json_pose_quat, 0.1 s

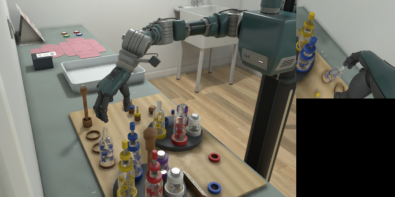R 706 61 194, -1 0 -100, 96 28 -1, 68, tips 15 5 125, 23 88 125, 6 88 125, -10 40 66, -21 39 59. Base. Camera 930 747 621, -39 -79 -47, -90 44 0
{"arm": {"position": [0.706, 0.061, 0.194], "rotation": [0.006, -0.601, -0.799, 0.005], "gripper": 0.068, "thumb": [0.015, 0.005, 0.125], "index": [0.023, 0.088, 0.125], "middle": [0.006, 0.088, 0.125], "ring": [-0.010, 0.040, 0.066], "little": [-0.021, 0.039, 0.059]}, "base": [0.000, 0.000, 0.000]}

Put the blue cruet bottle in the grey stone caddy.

{"arm": {"position": [0.739, 0.067, 0.173], "rotation": [-0.002, -0.632, -0.775, 0.000], "gripper": 0.067, "thumb": [0.015, 0.006, 0.125]}}
